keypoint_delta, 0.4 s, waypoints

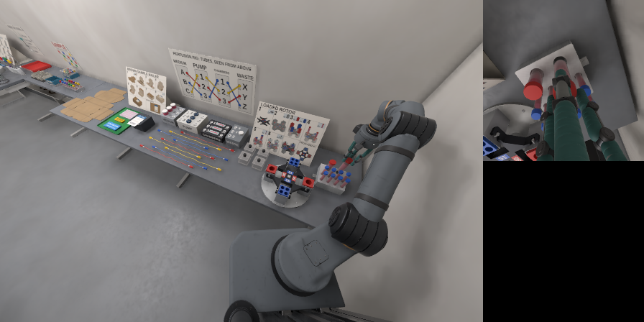R 562 660 516, 0 100 0, 99 0 -15, 33. Base. Camera 1631, 0 79 61, 100 0 0

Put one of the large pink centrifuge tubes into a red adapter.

R481430491503500498493500498 B499500500
